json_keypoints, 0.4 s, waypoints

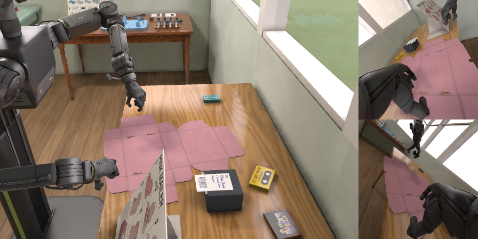R 389 -338 874, 14 23 -96, 51 81 27, 28, tips 13 11 90, 13 67 91, 5 37 62, -9 34 55, -18 33 50. L 438 53 899, -7 -11 -99, -70 72 -3, 28, tips 13 -11 91, 13 -68 92, 5 -37 63, -8 -34 56, -18 -33 51. Base. Camera 599 -1100 1567, 2 85 -53, 100 -3 -1
{"right": {"points": [372.2, -366.0, 989.3, 376.4, -358.0, 867.2, 401.1, -318.9, 880.1], "thumb": [13.3, 11.5, 90.5], "index": [13.2, 67.3, 91.4], "middle": [5.1, 36.9, 62.2], "ring": [-8.7, 34.1, 55.3], "little": [-18.3, 32.6, 50.2]}, "left": {"points": [447.0, 66.5, 1018.2, 421.4, 70.6, 898.6, 455.0, 36.1, 899.9], "thumb": [13.3, -11.4, 90.5], "index": [12.9, -67.7, 91.7], "middle": [5.0, -36.7, 62.6], "ring": [-8.3, -33.7, 55.8], "little": [-17.9, -33.1, 50.6]}, "base": [0.0, 0.0, 0.000]}

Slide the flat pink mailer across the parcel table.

{"right": {"points": [407.1, -337.3, 945.9, 407.3, -338.7, 823.6, 418.4, -292.7, 832.5], "thumb": [13.2, 11.5, 90.4], "index": [13.3, 67.9, 91.7], "middle": [5.1, 36.9, 62.1], "ring": [-8.7, 34.1, 55.1], "little": [-18.0, 32.7, 50.5]}, "left": {"points": [356.5, 102.7, 951.8, 348.4, 106.9, 829.7, 375.5, 67.3, 836.2], "thumb": [13.2, -11.2, 90.5], "index": [13.5, -68.0, 90.9], "middle": [5.0, -36.9, 62.0], "ring": [-8.4, -33.9, 55.3], "little": [-18.0, -33.2, 50.1]}, "base": [0.0, -0.1, 0.000]}
